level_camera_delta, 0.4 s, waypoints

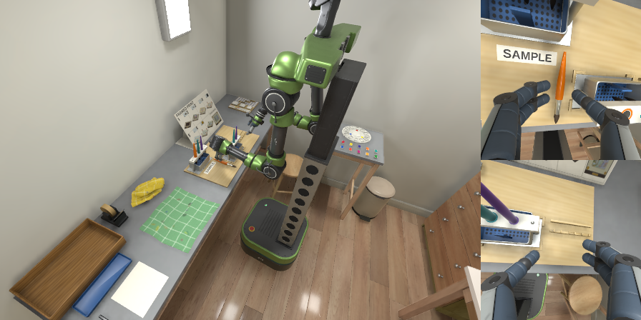R 102 943 1297, -38 87 33, 25 -25 94, 66, tips 0 -42 146, 12 41 146, -12 41 147. L -82 1011 1084, -7 97 23, 39 -18 90, 33, tips 0 25 145, 12 -24 147, -12 -24 147. Base. Camera 1906, 3 69 72, 100 -4 0

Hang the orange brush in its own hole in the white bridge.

R500500500500500500501t500499500i500500500m500501500 L497564516484507476500t500500500i500500500m500500500
